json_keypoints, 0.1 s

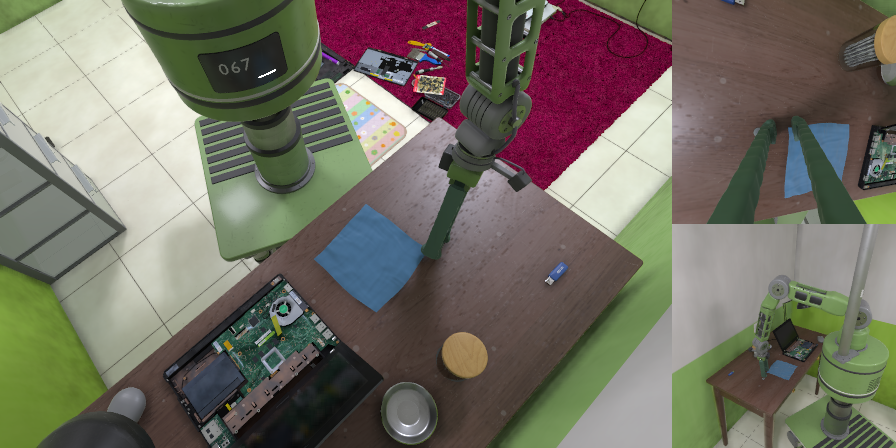R 533 264 29, 21 -24 -95, 63 -71 31, 32. Camera 807 23 803, -44 6 -89, 30 95 -9
{"arm": {"points": [508.4, 292.0, 142.5, 516.8, 282.5, 20.4, 549.5, 245.2, 36.7]}}

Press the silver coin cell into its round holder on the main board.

{"arm": {"points": [500.1, 301.5, 138.6, 508.1, 293.1, 16.2, 541.9, 254.5, 32.9]}}
